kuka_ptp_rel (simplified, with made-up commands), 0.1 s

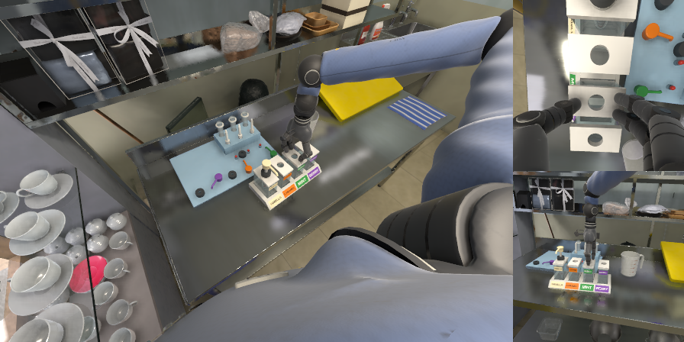R joints 103 65 -120 121 -72 -5 130, 591 -424 154, 0 0 -100, 97 24 0, 54, tips 0 -41 176, 15 35 177, -15 35 177. Torso joints 851. Head -24 53. Camera 118 -35 809, 55 -24 -80, -40 -92 0

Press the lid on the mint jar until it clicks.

PTP_REL {A1 0.56, A2 0.20, A3 0.40, A4 0.39, A5 -0.76, A6 0.47, A7 0.27}
GRIP(41.8)
SET_thumb({thumb_x 0.0, thumb_y -4.0, thumb_z 0.6})
SET_index({index_x 0.0, index_y 3.9, index_z 0.5})
SET_middle({middle_x 0.0, middle_y 3.4, middle_z 0.5})
